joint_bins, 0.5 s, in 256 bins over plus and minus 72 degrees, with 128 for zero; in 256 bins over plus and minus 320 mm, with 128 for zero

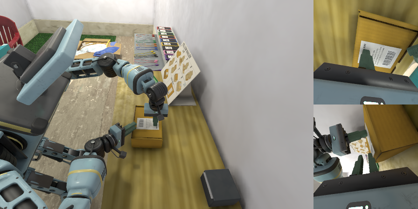R joints 125 46 -109 134 -14 -46 12, 515 -32 956, 72 68 -13, -9 -9 -99, 16. L joints 139 -1 -106 51 -68 87 -46, 626 -1 938, 3 -1 -100, -99 10 -3, 0. Torso joints 327. Base. Camera 533 -545 1582, 12 72 -68, 99 -10 7

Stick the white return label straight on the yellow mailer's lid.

146 147 123 126 148 153 119 140 135 143 129 166 128 123 150 64 128 128 128 128
